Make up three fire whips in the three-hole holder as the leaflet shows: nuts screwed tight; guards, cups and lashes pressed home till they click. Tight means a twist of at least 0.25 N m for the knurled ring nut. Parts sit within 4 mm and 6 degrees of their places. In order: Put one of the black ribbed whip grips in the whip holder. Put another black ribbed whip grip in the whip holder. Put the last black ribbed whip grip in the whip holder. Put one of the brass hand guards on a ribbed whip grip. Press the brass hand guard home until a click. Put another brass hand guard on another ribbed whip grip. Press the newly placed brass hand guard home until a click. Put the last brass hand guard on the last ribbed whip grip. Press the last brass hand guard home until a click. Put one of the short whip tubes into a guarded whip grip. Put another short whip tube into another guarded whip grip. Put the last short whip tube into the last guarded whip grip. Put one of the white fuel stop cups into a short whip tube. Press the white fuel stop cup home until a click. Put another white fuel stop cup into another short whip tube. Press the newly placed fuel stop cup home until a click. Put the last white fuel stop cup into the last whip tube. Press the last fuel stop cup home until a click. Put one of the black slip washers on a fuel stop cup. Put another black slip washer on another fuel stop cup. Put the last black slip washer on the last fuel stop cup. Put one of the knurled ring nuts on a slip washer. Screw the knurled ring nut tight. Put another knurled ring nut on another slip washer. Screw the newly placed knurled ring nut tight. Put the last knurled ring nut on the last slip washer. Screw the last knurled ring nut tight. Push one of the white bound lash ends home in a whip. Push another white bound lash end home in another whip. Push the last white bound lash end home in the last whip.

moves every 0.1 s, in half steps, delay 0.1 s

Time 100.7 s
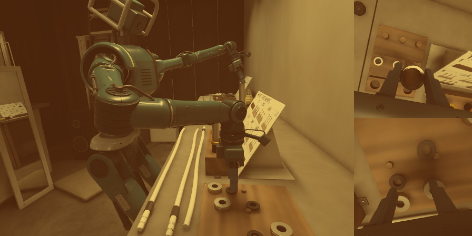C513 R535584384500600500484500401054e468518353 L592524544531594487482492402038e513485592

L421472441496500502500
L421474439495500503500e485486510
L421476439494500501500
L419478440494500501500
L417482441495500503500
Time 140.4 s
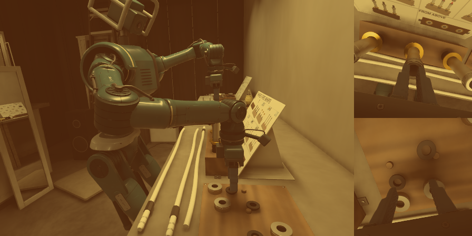C513 R535584384500600500484500401054e468518353 L540540468500600500482500402013e535474544

L500508500
L500508500
L500508500
hold
hold
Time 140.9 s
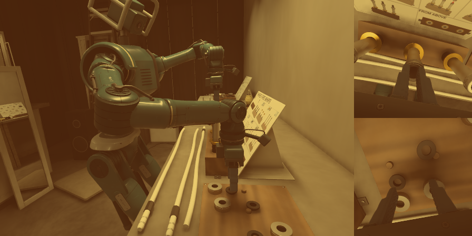C513 R535584384500600500484500401054e468518353 L540542468500600500482500402013e535475544

L501510502
L501516502
L499520503
L501524502
L501524502
hold
L499518503
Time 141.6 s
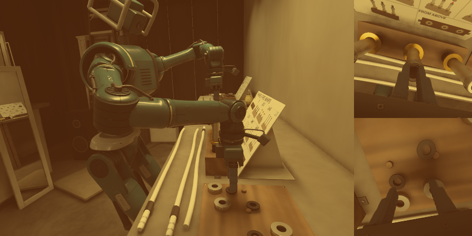C513 R535584384500600500484500401054e468518353 L540542468501600499482499402013e535475544

L499510503
L499506503
L501502502
L500500500
hold
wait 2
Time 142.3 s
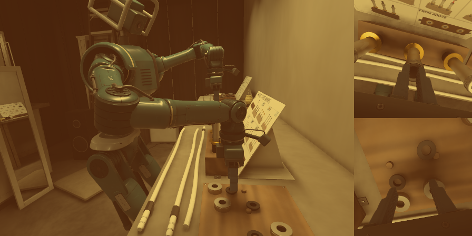C513 R535584384500600500484500401054e468518353 L540542468500600500482500402013e535475544

L500492500500500500539
L502482504
L512474523
L523476547
L533482571
L540488585
